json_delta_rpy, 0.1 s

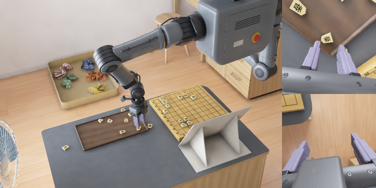R 376 -168 194, 25 21 -95, 97 -3 25, 94. L 183 414 57, 0 0 -100, 45 -89 0, 38. Base. Camera -1150 994 1305, 74 -33 -59, -45 -89 -7

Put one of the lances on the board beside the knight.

{"left": {"position": {"x": 2.4, "y": 3.5, "z": -2.9}, "rotation": {"roll": -0.1, "pitch": 0.1, "yaw": 1.2}}}
